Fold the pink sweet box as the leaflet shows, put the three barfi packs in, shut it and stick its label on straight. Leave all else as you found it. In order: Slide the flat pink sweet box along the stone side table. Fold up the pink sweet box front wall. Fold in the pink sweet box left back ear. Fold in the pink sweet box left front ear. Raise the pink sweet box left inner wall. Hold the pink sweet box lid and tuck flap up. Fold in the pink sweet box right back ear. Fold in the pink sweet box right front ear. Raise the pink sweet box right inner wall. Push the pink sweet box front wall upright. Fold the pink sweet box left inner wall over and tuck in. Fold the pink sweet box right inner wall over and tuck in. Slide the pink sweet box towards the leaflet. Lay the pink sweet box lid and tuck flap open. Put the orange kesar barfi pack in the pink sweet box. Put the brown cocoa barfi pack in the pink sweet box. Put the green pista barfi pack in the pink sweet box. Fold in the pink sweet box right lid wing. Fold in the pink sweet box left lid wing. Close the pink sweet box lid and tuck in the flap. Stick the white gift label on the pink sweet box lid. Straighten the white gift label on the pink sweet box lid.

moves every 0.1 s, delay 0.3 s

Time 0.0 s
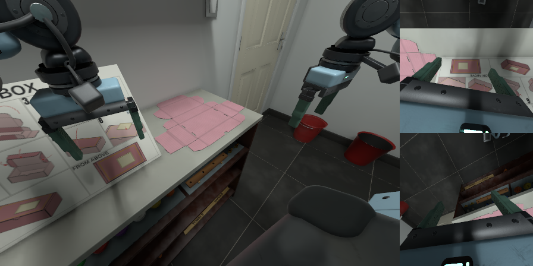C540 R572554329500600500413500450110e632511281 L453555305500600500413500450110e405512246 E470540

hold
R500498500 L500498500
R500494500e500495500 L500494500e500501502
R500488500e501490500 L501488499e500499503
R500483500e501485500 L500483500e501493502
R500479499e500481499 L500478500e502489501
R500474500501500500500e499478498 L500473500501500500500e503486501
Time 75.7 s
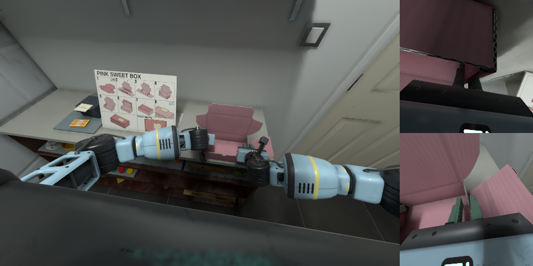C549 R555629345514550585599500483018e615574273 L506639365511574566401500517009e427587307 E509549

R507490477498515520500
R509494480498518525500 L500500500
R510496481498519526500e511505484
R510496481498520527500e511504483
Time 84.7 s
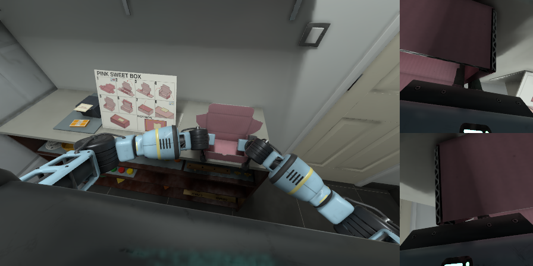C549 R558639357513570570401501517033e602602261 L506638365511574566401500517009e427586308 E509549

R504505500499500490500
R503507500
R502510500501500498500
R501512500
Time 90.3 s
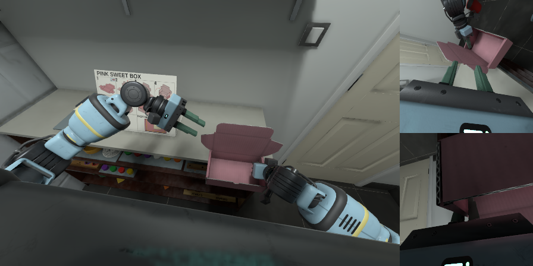C549 R563631319510574566401500516009e620599238 L502586327586547481450585482040e395584296 E509549

L504500504468492496500
L504499503468491496500
L504499503469491496500
R499500499500499500500 L505499504469491495500
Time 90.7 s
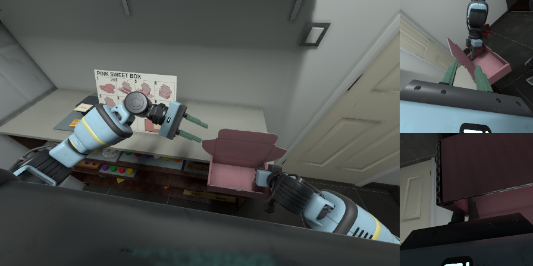C549 R564631316511574566401500516009e621599236 L504586325592529474461568438040e396588293 E509549

L505500505468491495500
L504500505469492496500
L504500505469492496500
L503500504476493497500
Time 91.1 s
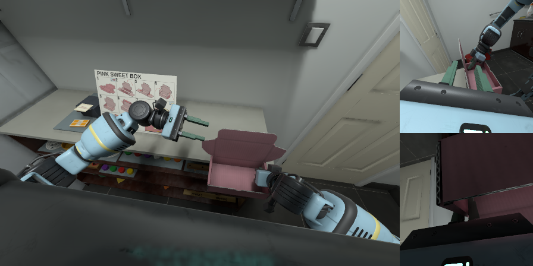C549 R564632316510574566401500515009e622599236 L507585327597511478475532409040e396593290 E509549

L501500502489497498500
L500500500
L500500500500500500500
hold
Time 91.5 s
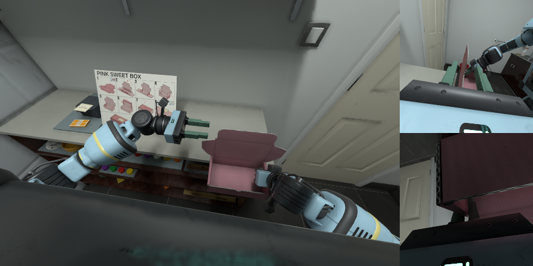C549 R564632316510574566401500515009e622599236 L508585329599500485485500401040e396596287 E509549

L500500500
hold
hold
R500499501
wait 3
B500501500
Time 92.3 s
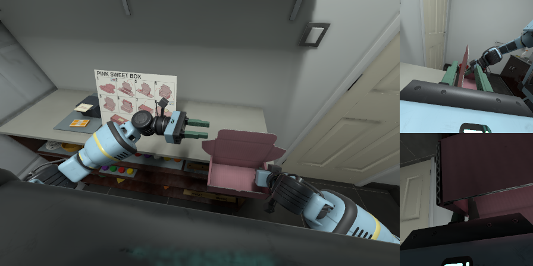C549 R564631317510574566401500515009e621599236 L508585329599500485485500401040e396596287 E509549

B500502500
B501504500
B502507500
B502510500
B503512500
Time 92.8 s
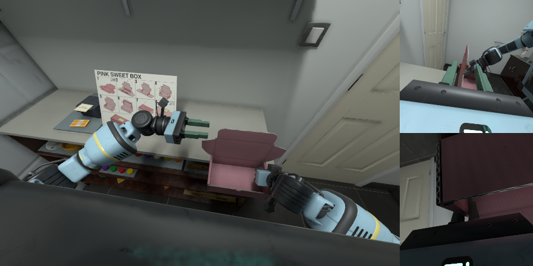C549 R564631317510574566401500515009e621599237 L508585329599500485485500401040e396596287 E509549

B503514500
B504516500
B504518500
B505520500
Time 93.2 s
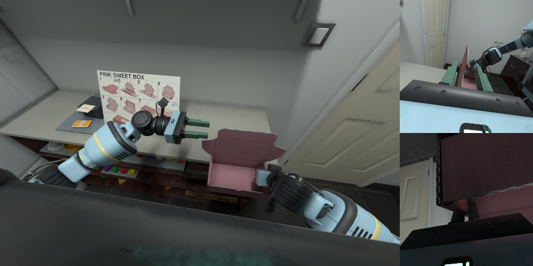C549 R564631317510574566401500515009e621599237 L508585329599500485485500401040e396596287 E509549

B505523500
B505525500
B506526500
B506528500
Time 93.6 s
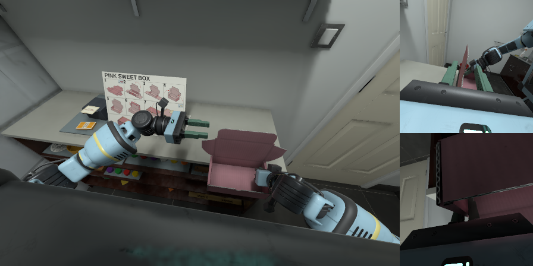C549 R563631317510574566401500515009e621598237 L508585329599500485485500401040e396596287 E509549

B507529500
B507531500
B507532500
B507534500
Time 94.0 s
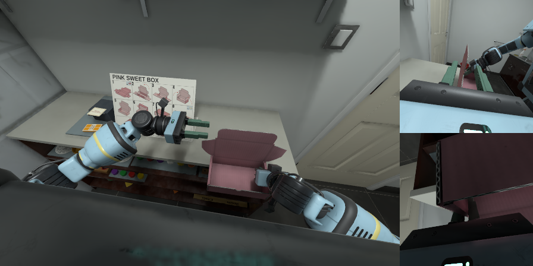C549 R564631317510574566401500515009e621599237 L508585329599500485485500401040e396596287 E509549

B508535500
B508536500
B509537500
B509538500
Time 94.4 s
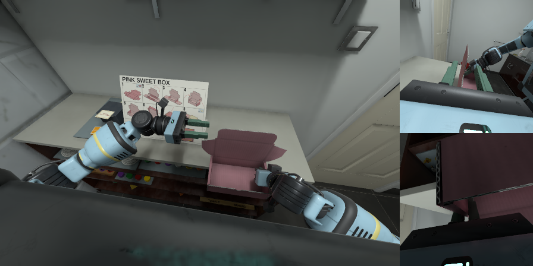C549 R564631317510574566401500515009e622599237 L508585329599500485485500401040e396596287 E509549

B509538500
B509539500
B509539500
B508539500
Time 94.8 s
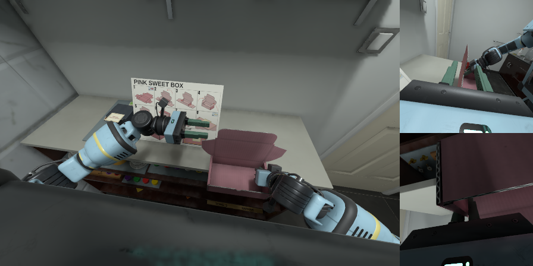C549 R564631317510574566401500515009e621599236 L508585329599500485485500401040e396596287 E509549

B508539500
B509540500
B509540500
B509539499
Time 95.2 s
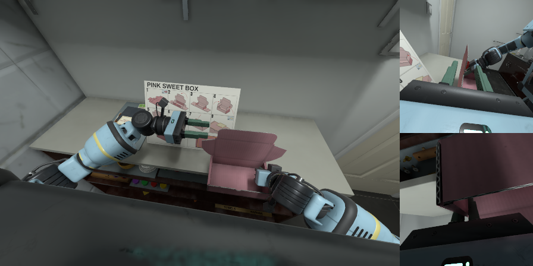C549 R564631317510574566401500515009e621599236 L508585329599500485485500401040e396596287 E509549

B509538499
B509537500
B508537501
B508536500
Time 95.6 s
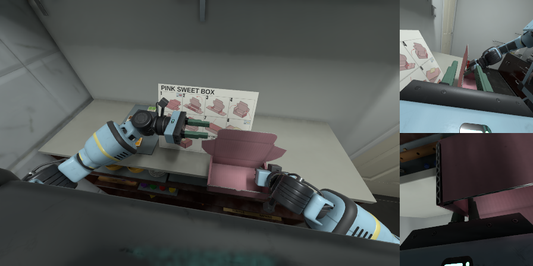C549 R564631317510574566401500515009e622599236 L508585329599500485485500401040e396596287 E509549

B508535500
B508534500
B507533500
B507531500
